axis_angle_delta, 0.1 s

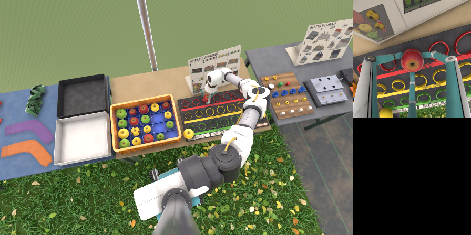R 513 -493 47, 0 0 -100, -84 -54 0, 57, tips 0 -34 198, 31 18 199, -30 18 199. Base. Camera 28 -34 1253, 33 -13 -93, -39 -92 0

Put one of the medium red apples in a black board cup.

position: 0.0 0.1 0.0; gripper: 5.3; thumb: 0.0 0.0 0.0; index: 0.1 0.0 0.1; middle: -0.1 0.0 0.1
base: 0.0 0.0 0.0
